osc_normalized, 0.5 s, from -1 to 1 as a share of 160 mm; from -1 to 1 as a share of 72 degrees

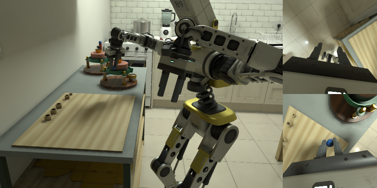R 303 -450 195, 6 -25 -97, -97 -23 0, 22. L 397 281 294, 30 6 -95, 21 -98 0, 50. Base. Camera 797 861 575, -43 -82 -37, -89 46 2

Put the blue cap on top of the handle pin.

[-0.379, -0.609, 0.232, 0.003, -0.002, -0.006, 0.99, 0.000, 0.000, 0.000, 0.000, 0.000, 0.000, 0.09, 0.000, 0.000, 0.000]
